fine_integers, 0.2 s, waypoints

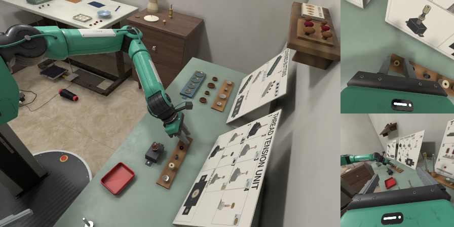R 551 -38 207, 30 95 -7, 94 -30 -17, 110. L 590 514 33, 55 27 -79, 45 -89 1, 38. Camera 795 40 695, -37 59 -72, 79 60 8
55142,-3786,20688,-15451,-9470,-12662,11000,59028,51425,3314,-27683,-6597,-9432,3780

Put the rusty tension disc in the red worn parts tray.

55116,-3808,20704,-15444,-9468,-12669,11000,59019,51364,4183,-27666,-6594,-9440,3780
